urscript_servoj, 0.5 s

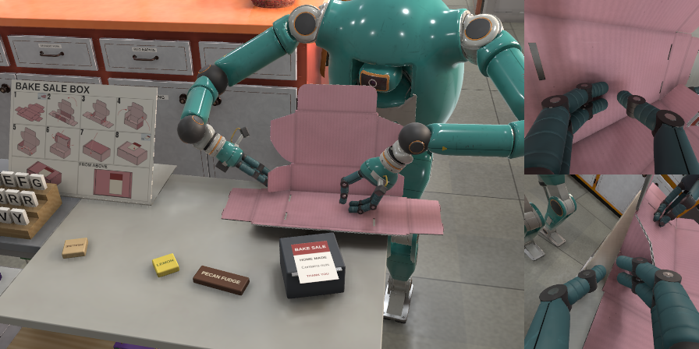R joints 48 61 -20 89 116 -85 -32, 458 -216 790, -20 78 -59, 66 55 51, 12, tips 0 -16 146, 12 14 147, -12 14 146. L joints 77 55 -58 113 74 -56 172, 475 15 783, 13 -57 -81, 16 -80 58, 10, tips 0 15 145, 12 -12 146, -12 -12 145. Torso joints 391. Base. Camera 1544 290 1600, -75 -36 -55, -40 91 -5
servoj([0.8391, 1.0702, -0.3547, 1.5580, 2.0203, -1.4758, -0.5619]) # right
rq_move(230) # right
set_thumb([0.000, -0.016, 0.146]) # right
set_index([0.012, 0.014, 0.147]) # right
set_middle([-0.012, 0.014, 0.146]) # right
servoj([1.3483, 0.9597, -1.0204, 1.9714, 1.2969, -0.9773, 3.0040]) # left
rq_move(234) # left
set_thumb([0.000, 0.015, 0.145]) # left
set_index([0.012, -0.012, 0.146]) # left
set_middle([-0.012, -0.012, 0.145]) # left
set_torso([0.391])
set_base([0.000, 0.000, 0.0000])

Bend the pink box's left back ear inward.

servoj([1.0475, 0.9218, -0.4501, 1.3751, 1.9363, -1.4939, -0.5284]) # right
rq_move(227) # right
set_index([0.012, 0.015, 0.147]) # right
set_middle([-0.012, 0.015, 0.146]) # right
servoj([1.3379, 0.9527, -1.0299, 1.9562, 1.2930, -0.9708, 2.9923]) # left
rq_move(200) # left
set_thumb([0.000, 0.015, 0.146]) # left
set_index([0.012, -0.029, 0.150]) # left
set_middle([-0.012, -0.029, 0.151]) # left
set_base([0.000, 0.000, -0.0003])
